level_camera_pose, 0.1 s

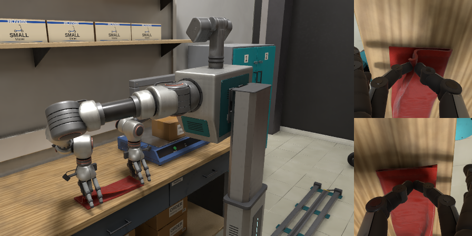R -207 655 1294, -3 100 2, 70 4 -71, 0, tips 0 -8 145, 23 82 143, 0 6 147, -23 90 139. L -388 657 1111, -4 100 4, -71 -5 70, 0, tips 0 11 146, 23 -87 141, 0 -7 148, -23 -78 145. Base. Camera 706, 0 27 96, 100 0 0
R448664574497600502570504429000t500500500i500500500m500500500r500500500 L403664528496600504429495570000t500500500i500500500m500500500r500500500 B500500500

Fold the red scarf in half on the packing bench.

R450664572497600502571504429016t500488500i500514491m500511500r500510492 Lt500476486i500497498m500536477
